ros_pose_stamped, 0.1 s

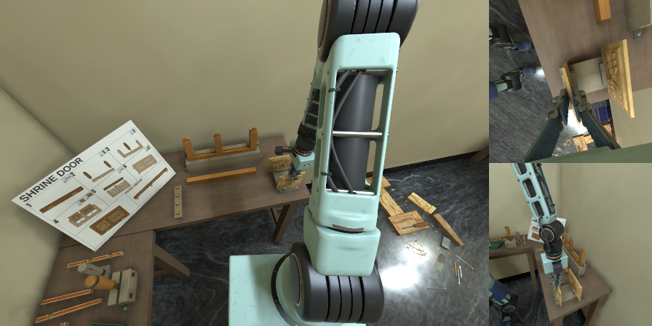R 434 -78 108, 5 1 -100, 98 17 5, 10. Base. Camera -6 133 793, 60 -2 -80, -3 -100 0
pose: {position: {x: 0.4338, y: -0.0784, z: 0.1080}, orientation: {x: 0.642, y: 0.766, z: 0.019, w: 0.016}}
gripper: {position: 0.0097}
base: {forward: 0.0000, left: 0.0000, turn_left: 0.000}

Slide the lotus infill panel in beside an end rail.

pose: {position: {x: 0.4362, y: -0.0711, z: 0.1366}, orientation: {x: 0.641, y: 0.767, z: 0.021, w: 0.009}}
gripper: {position: 0.0002}
base: {forward: 0.0001, left: 0.0000, turn_left: 0.000}
